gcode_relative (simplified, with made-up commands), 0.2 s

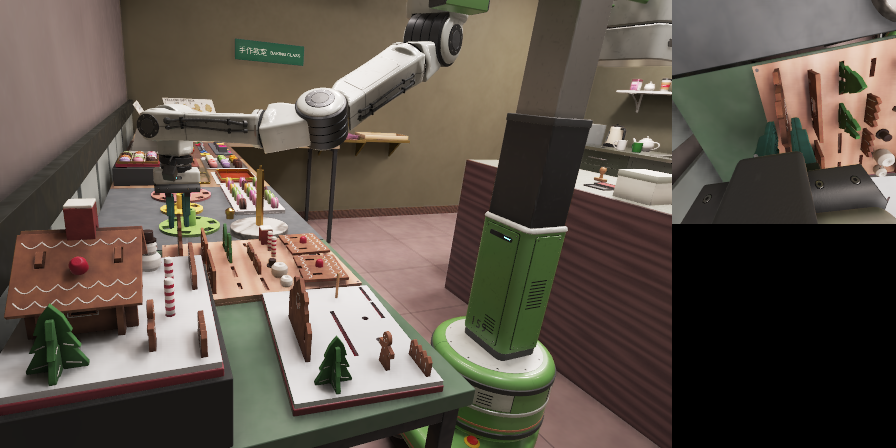R 898 -86 88, 0 0 -100, -100 0 0, 21. Base. Camera 927 888 404, -38 -87 -31, -92 38 7

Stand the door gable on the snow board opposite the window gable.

G91 G1 X-0.6 Y0.6 Z0.5 A0.0 B0.0 C0.0 S8.0
